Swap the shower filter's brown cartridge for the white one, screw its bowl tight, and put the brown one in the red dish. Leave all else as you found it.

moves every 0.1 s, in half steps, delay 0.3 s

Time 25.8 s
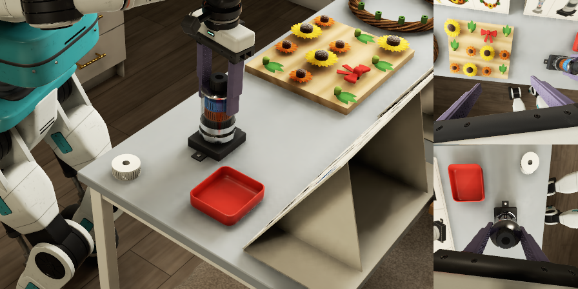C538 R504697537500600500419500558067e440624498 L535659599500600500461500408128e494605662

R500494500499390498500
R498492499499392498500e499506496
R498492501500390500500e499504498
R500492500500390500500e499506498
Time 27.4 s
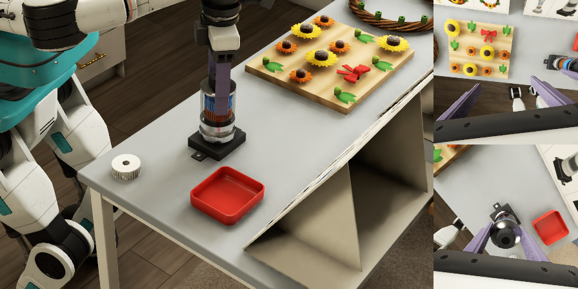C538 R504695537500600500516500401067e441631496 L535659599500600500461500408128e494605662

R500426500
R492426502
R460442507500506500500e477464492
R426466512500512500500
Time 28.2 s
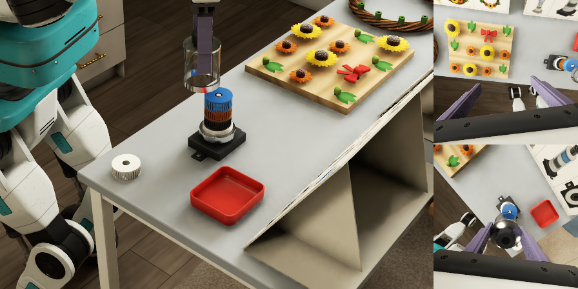C538 R491675539502600499509499400067e433621493 L535659599500600500461500408128e494605662

R462604506502516501500e487538475
R474604505501516502500e495538483
R486584504500516500500
R494560502500514500500
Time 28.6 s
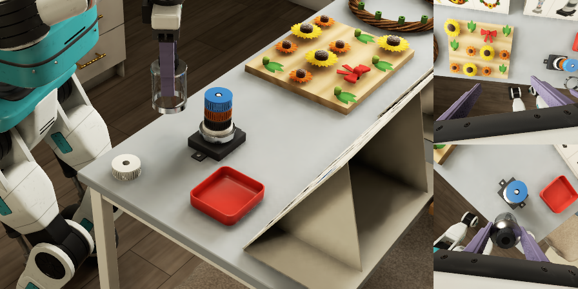C538 R479694541500600500497500400067e428628485 L535659599500600500461500408128e494605662

R498536501500508500500
R500522500500504500519
hold
hold
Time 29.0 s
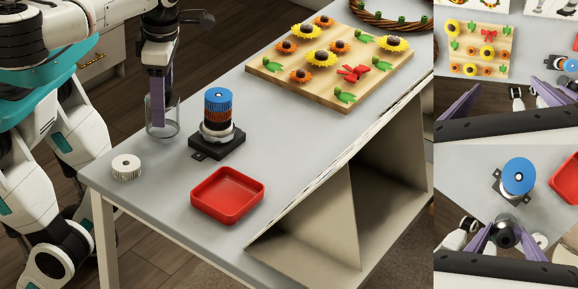C538 R477708541500600500487500401067e429634484 L535659599500600500461500408128e494605662

R500504500
hold
hold
hold
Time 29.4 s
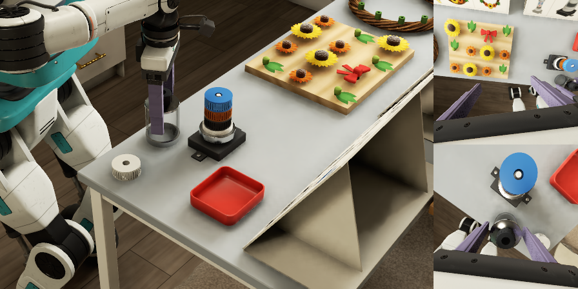C538 R477709541500600500486500401086e429634484 L535659599500600500461500408128e494605662

hold
R510478497
R524458496
R550442493
R574434488500500500488
R588436487
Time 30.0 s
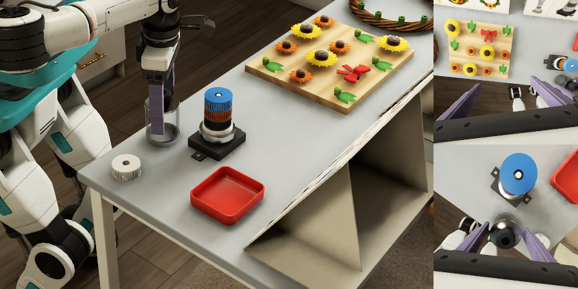C538 R479706541500600500486500401086e429633485 L535659599500600500461500408128e494605662

R590444486
R574464488
R554484492
R529496494
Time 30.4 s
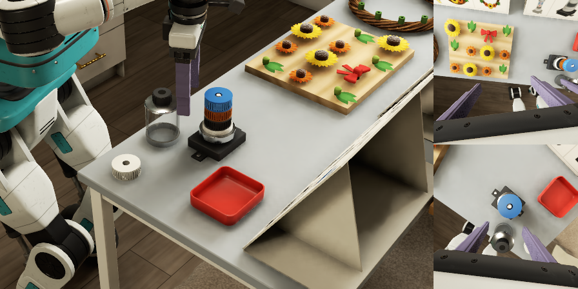C538 R495693538500600500486500401074e437628493 L535659599500600500461500408128e494605662

hold
hold
hold
R501528502e499502498
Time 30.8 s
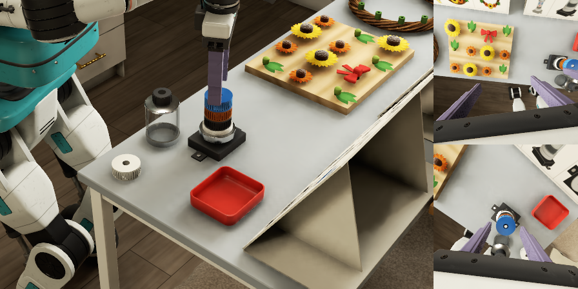C538 R504689537500600500486500401074e441628497 L535659599500600500461500408128e494605662

R501552502e500518494
R500554500e502524493
R500540500500500500460
R500524500500500500460
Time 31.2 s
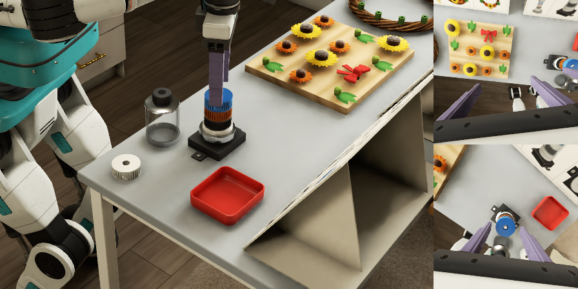C538 R504693537500600500486500401074e441630497 L535659599500600500461500408128e494605662

R500512500500500500460
R500504500500500500460
R500502500500500500490
R500502500500500500490
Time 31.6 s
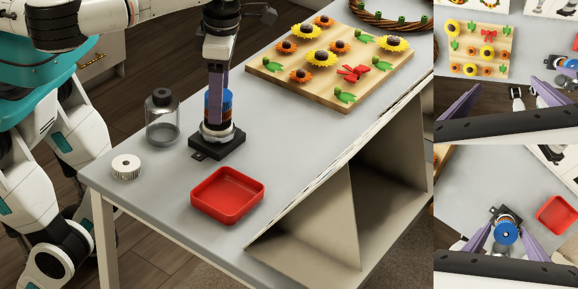C538 R504701537500600500486500401056e441633496 L535659599500600500461500408128e494604662

R500502500500500500490
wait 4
R500486500
R500464500
R500432500
R497418497
R482436478
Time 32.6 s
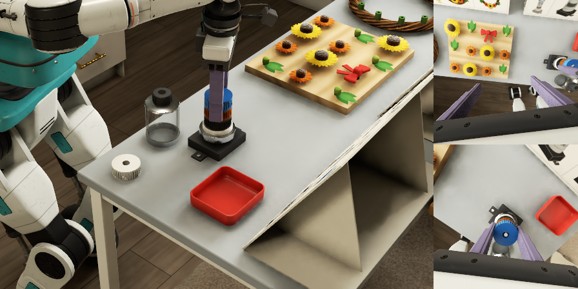C538 R504699537500600500486500401053e441631497 L535659599500600500461500408128e494604662

R466474457
R456522445
R456562445
R457584449e453536450
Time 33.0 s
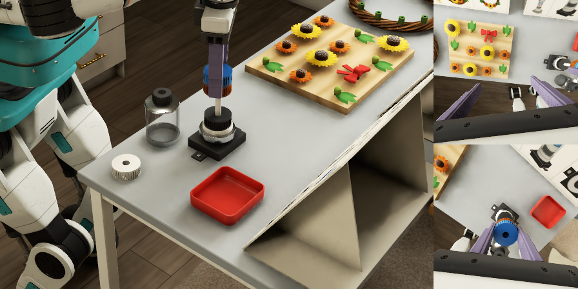C538 R502685534500600499486500401053e437626494 L535659600500600500461500408128e494604662

R460588451e453532457
R463588454
R466588457
R475572467
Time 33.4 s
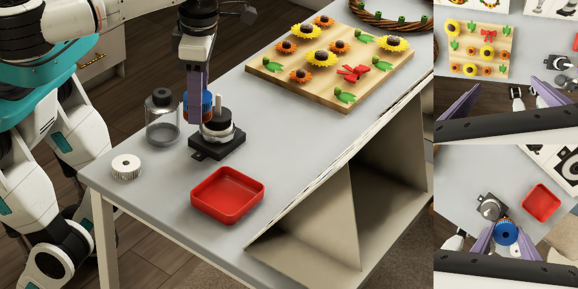C538 R492699522500600500486500401053e426633483 L535659599500600500461500408128e494605662

R484550479
R492526492
hold
hold
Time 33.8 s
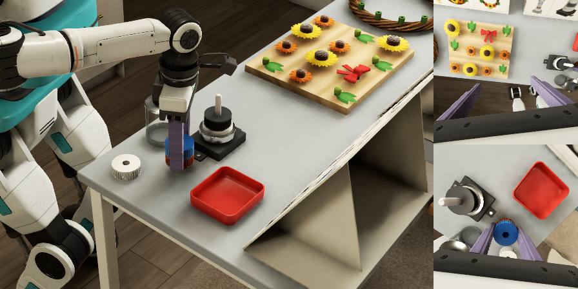C538 R486716514500600500486500401053e420640478 L535659599500600500461500408128e494605662

hold
R502506499
R502512499500500500519
R500510500
hold
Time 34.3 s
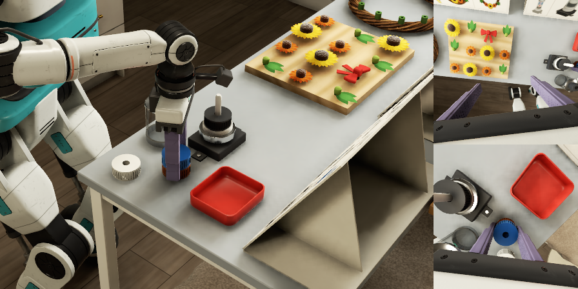C538 R485718513500600500486500401053e420641478 L535659599500600500461500408128e494605662

hold
hold
hold
hold
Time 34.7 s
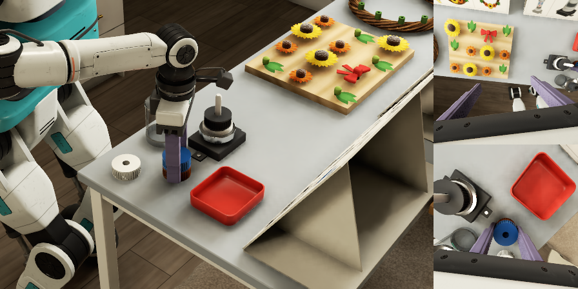C538 R485719513500600500486500401057e420642478 L535659599500600500461500408128e494605662

hold
R494486500
R481472499
R454466500500500500503
R429468498
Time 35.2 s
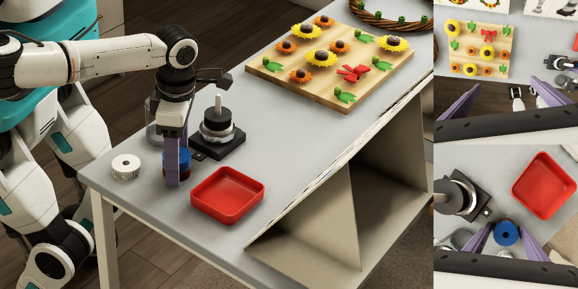C538 R485719513500600500487500401072e420641477 L535659599500600500461500408128e494605662

R417478498
R417490498
R435502499e448498485
R461510500
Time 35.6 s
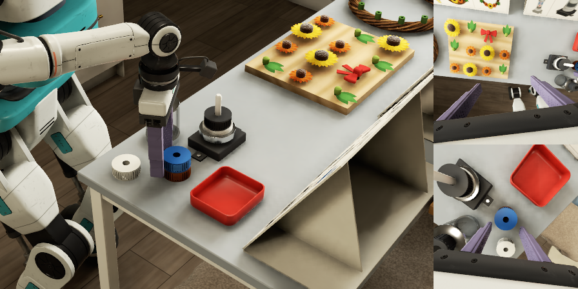C538 R474713513501600499486500401075e408639473 L535659599500600500461500408128e494605662

R482510501
hold
hold
hold
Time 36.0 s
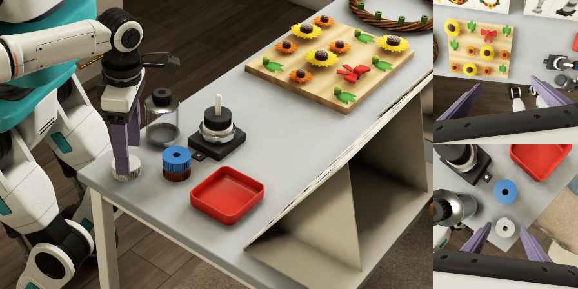C538 R462713513501600500487500401075e400639470 L535659599500600500461500408128e494605662

R500520500
R500538500500500500460
R500532500500500500460
R500514500502500499460
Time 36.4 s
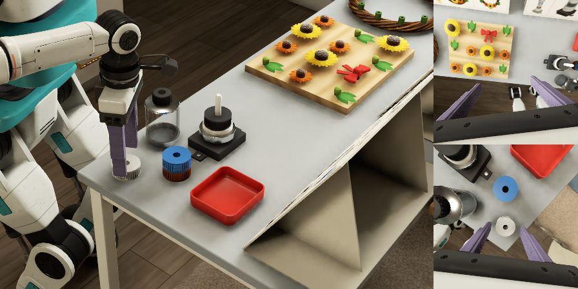C538 R462715513500600500487500401075e401640470 L535659600500600500461500408128e494605662

R500504500
R500502500500500500500
hold
R500500500500500500460
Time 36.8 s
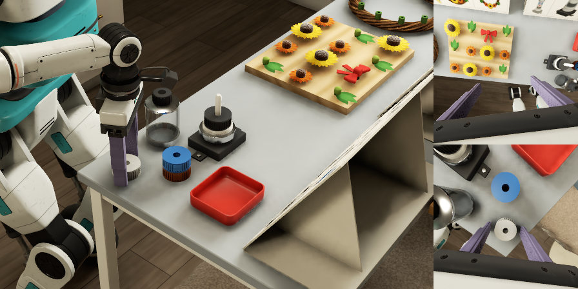C538 R462719513500600500487500401075e401642470 L535659599500600500461500408128e494605662

R500500500500500500460
R500500500500500500490
R500500500500500500490
R500500500500500500490
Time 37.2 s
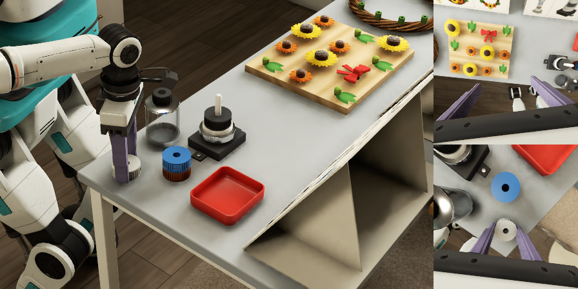C538 R462720513500600500487500401052e401642470 L535659599500600500461500408128e494605662

hold
R500496500
R502478501
R505456503
R517432508
R529416517
R545414527e549456522
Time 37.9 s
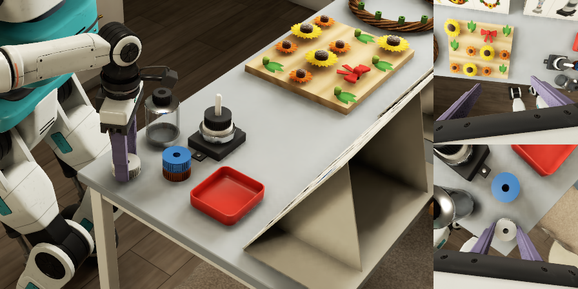C538 R462716513500600500487500401052e401640470 L535659599500600500461500408128e494605662

R558422532e560452529
R570434537
R578444543
R583456546
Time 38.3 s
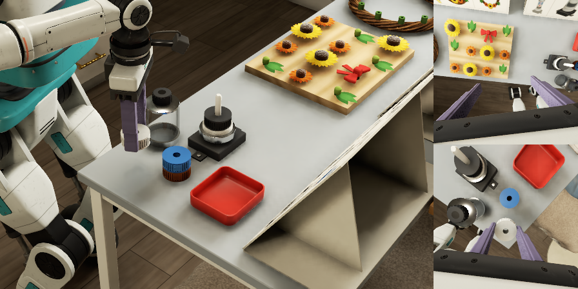C538 R470699517500600500486500401052e410632475 L535659599500600500461500408128e494605662

R586466549
R588480549
R587494547
R568508536
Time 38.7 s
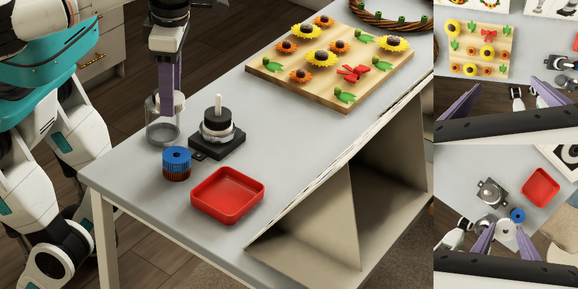C538 R487687527499600500487500401052e428626486 L535659599500600500461500408128e494605662

R544518523
R521516509
hold
hold
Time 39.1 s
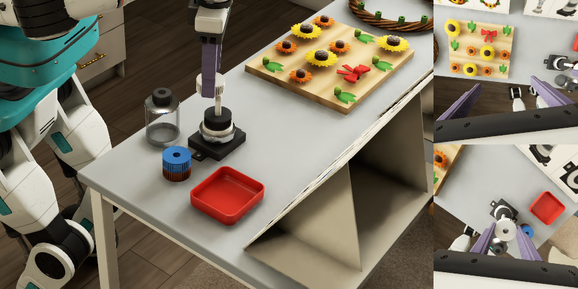C538 R503687536499600500487500401052e440627497 L535659600500600500461500408128e494605662

hold
R498512501
R498524501
R500534500
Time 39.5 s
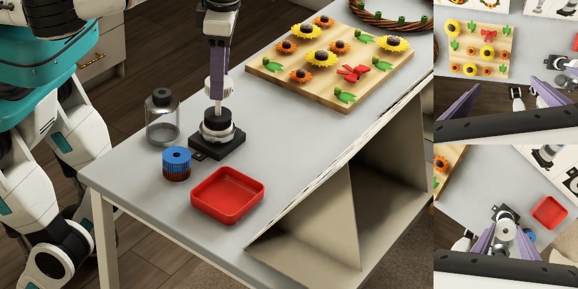C538 R504688537500600500487500401052e441627498 L535659599500600500461500408128e494605662

R500538500
R500538500e499510496
R499536498
R500528500
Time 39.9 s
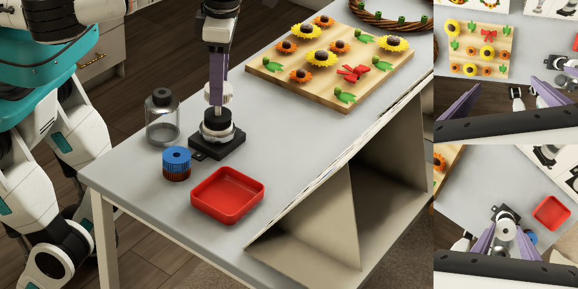C538 R504694537500600500486500401052e441630497 L535659599500600500461500408128e494605662

R500520500500500500520
hold
hold
hold
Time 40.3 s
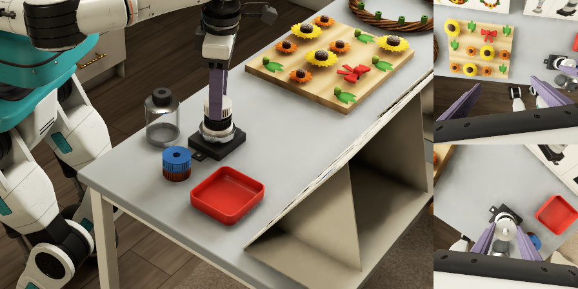C538 R504701537500600500487500401052e441632496 L535659599500600500461500408128e494605662

hold
hold
hold
R500500500
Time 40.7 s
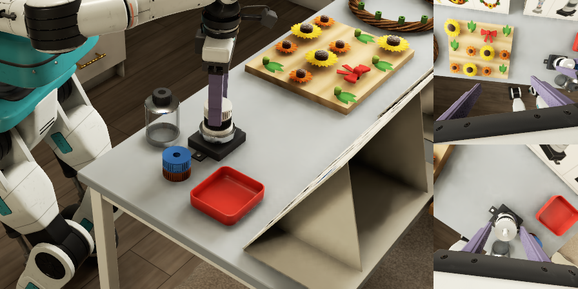C538 R504701537500600500487500401072e441632496 L535659599500600500461500408128e494605662

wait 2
R500482500
R497460497
R488434487
R478424471
R462450450
R447488434
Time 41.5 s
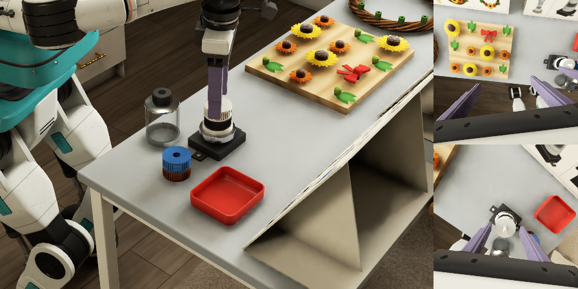C538 R503693535500600500487500401072e439629496 L535659600500600500461500408128e494605662

R444528430
R450554437e443522449
R459574449
R468578459
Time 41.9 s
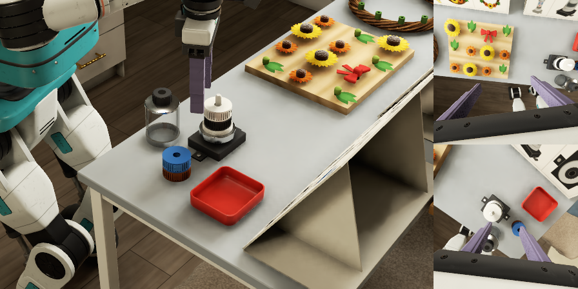C538 R493689523500600500487500401072e428628485 L535659599500600500461500408128e494605662

R479568475
R491548488
R497524497
hold
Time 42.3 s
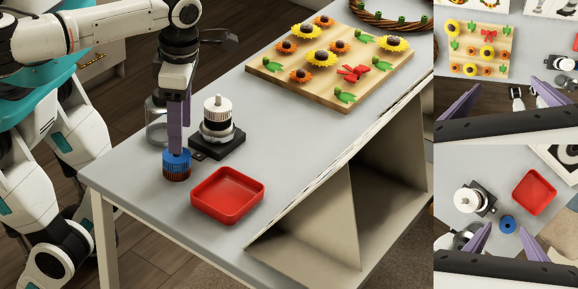C538 R486705514500600500487500401072e420635478 L535659599500600500461500408128e494605662

R500500500
hold
R500504500
R500520500
R500536500500500500460
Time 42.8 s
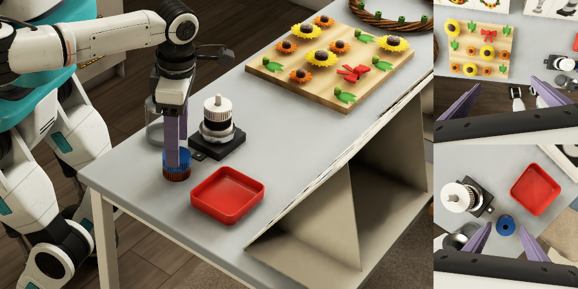C538 R485708513500600500487500401072e419637478 L535659599500600500461500408128e494605662

R500532500500500500460
R500516500500500500460
R500504500
R500502500500500500460
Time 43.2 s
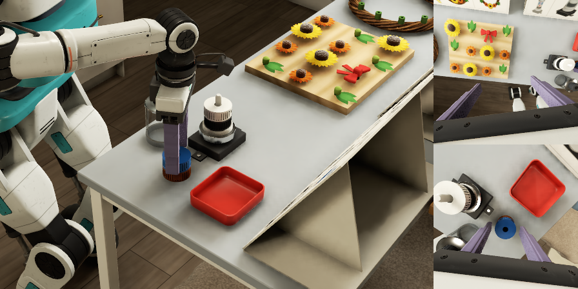C538 R485714513500600500487500401072e420639478 L535659599500600500461500408128e494605662

R500502500500500500490
R500502500500500500490
R500502500500500500490
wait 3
R501480502
R503456505
R515428517
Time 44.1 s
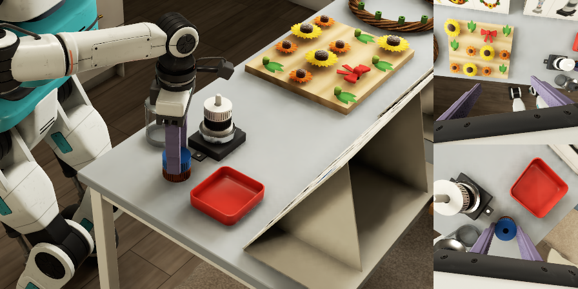C538 R485714513500600500487500401053e420639478 L535659599500600500461500408128e494605662

R525414531e525456524
R537416546
R547428560
R556446570
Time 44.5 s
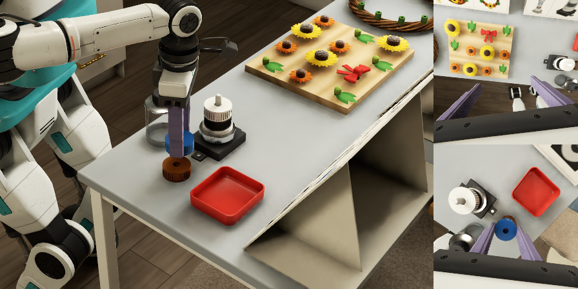C538 R488700517500600500487500401053e423633480 L535659599500600500461500408128e494605662

R559462573
R547484560
R532500541
R518506520
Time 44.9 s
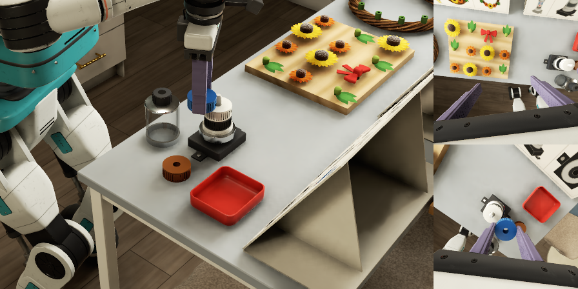C538 R500688531499600500487500401053e436627493 L535659599500600500461500408128e494605661

hold
hold
hold
R500510500
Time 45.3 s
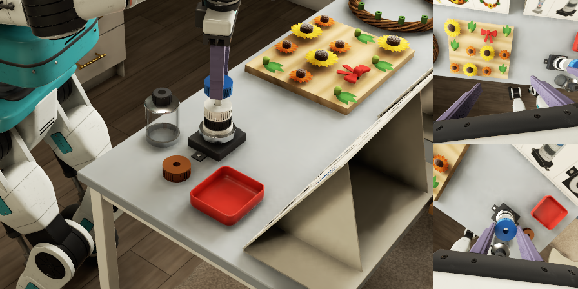C538 R504688537500600500487500401053e441627498 L535659599500600500461500408128e494605662

R500522500
R498528499
R498526499
R500522500
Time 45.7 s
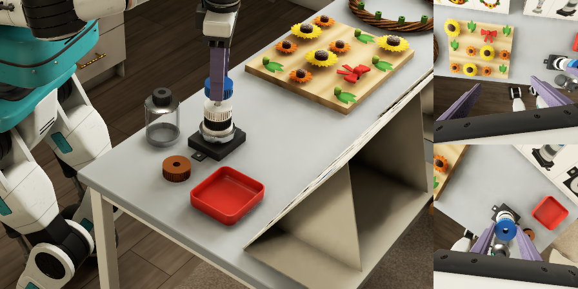C538 R504690537500600500487500401053e441628497 L535659599500600500461500408128e494605662

R500518500500500500519
R500510500
hold
hold
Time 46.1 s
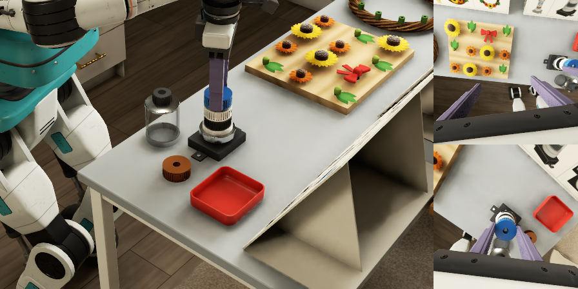C538 R504695537500600500487500401053e441631497 L535659599500600500461500408128e494605662

hold
hold
hold
hold
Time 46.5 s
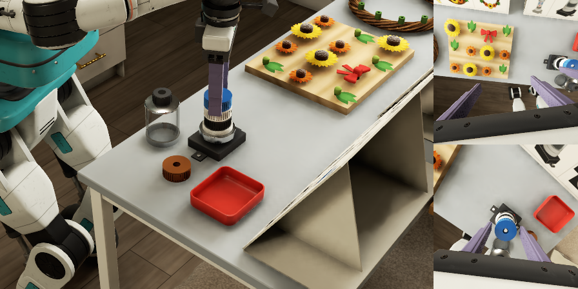C538 R504696537500600500487500401072e441631497 L535659599500600500461500408128e494605662

R490486501e491482496
R476474502500500500516e485480490
R446470508e470480475
R421476513
R407486515500500500500
R407498515
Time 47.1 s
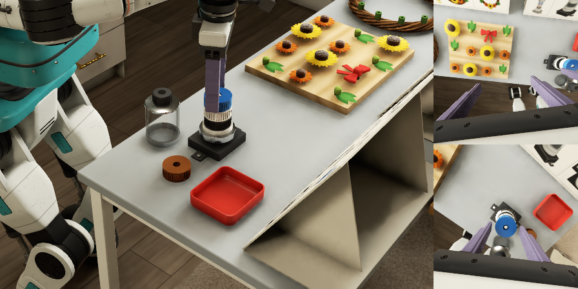C538 R500692537500600500486500401072e437627494 L535659599500600500461500408128e494604662

R428508509
R454512506
R478510504
hold
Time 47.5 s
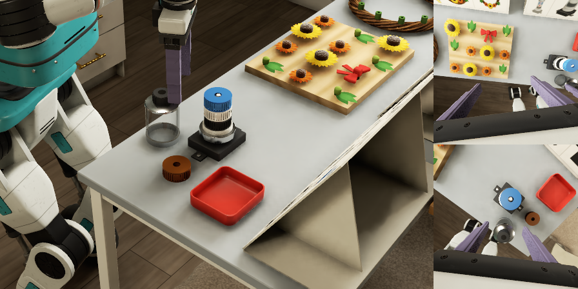C538 R481690540501600500487500401088e428626486 L535659599500600500461500408128e494604662

hold
hold
R501526502
R501550502
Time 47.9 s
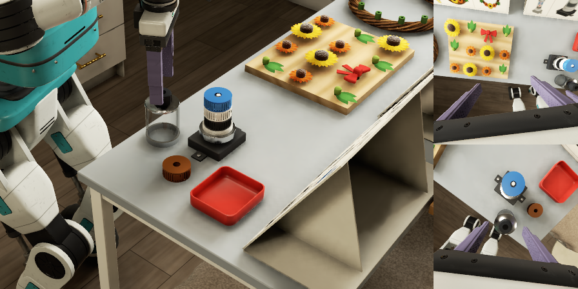C538 R477692541500600500487500401088e427626485 L535659599500600500461500408128e494604662

R498558501e503520497
R500556500
R500548500
R500538500500500500460
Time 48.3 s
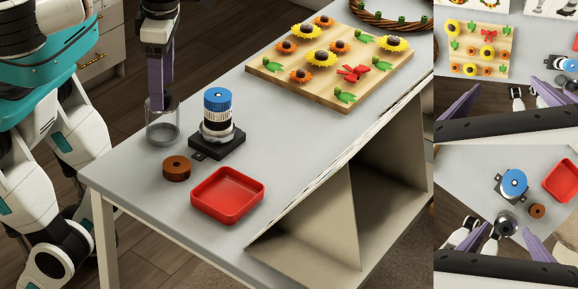C538 R477698541500600500487500401088e428630485 L535659599500600500461500408128e494605662

R500524500500500500460
R500512500500500500460
hold
R500500500500500500460
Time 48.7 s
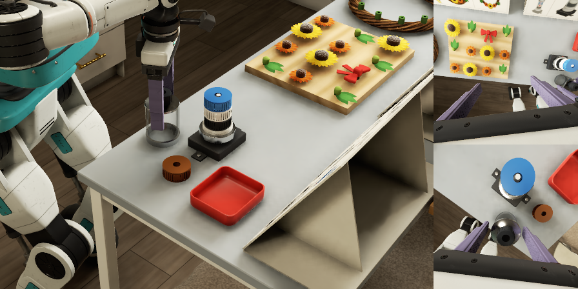C538 R477708541500600500487500401088e429634484 L535659599500600500461500408128e494605662

R500500500500500500490
R500500500500500500490
R500500500500500500490
hold
hold
